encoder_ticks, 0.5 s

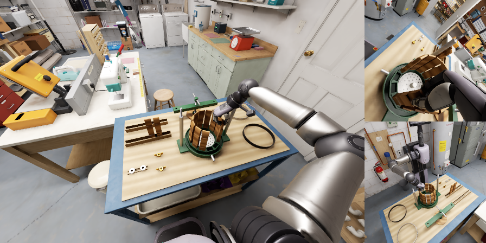R joints 122 74 59 91 -60 -75 -58, 463 -312 1050, -6 -18 -98, 34 92 -19, 5, tips 14 21 106, 17 39 102, 5 38 99, -8 34 56. Torso joints 827. Base. Head -16 47. Camera 127 -24 1499, 65 -18 -73, -27 -96 0
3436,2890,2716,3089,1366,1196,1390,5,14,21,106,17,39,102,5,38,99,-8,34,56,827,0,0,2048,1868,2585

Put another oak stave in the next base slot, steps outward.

3429,2892,2710,3093,1363,1208,1386,15,12,13,105,17,46,105,6,44,103,-8,35,55,827,0,0,2048,1868,2585
